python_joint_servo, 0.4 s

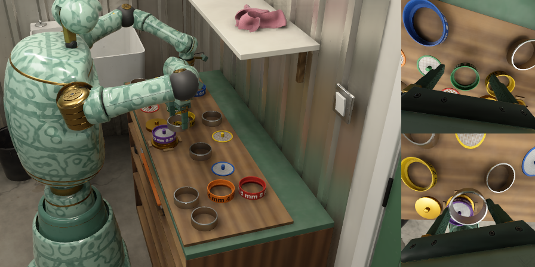R joints 114 15 -108 105 124 -87 97, 435 -23 117, 1 -1 -100, 27 -96 1, 82. L joints 109 42 -111 93 122 -89 76, 537 240 91, -1 0 -100, 1 -100 0, 104. Torso joints 267. Base. Camera 77 -1545 1076, 23 80 -55, 96 -28 0
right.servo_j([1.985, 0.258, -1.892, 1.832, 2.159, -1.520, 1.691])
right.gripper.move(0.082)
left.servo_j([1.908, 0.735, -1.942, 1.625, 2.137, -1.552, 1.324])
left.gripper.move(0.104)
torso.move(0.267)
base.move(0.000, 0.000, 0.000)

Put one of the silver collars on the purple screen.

right.servo_j([2.010, 0.187, -1.896, 1.945, 2.124, -1.462, 1.848])
right.gripper.move(0.070)
left.servo_j([1.838, 0.753, -1.885, 1.284, 2.182, -1.613, 1.004])
base.move(0.000, 0.000, 0.001)
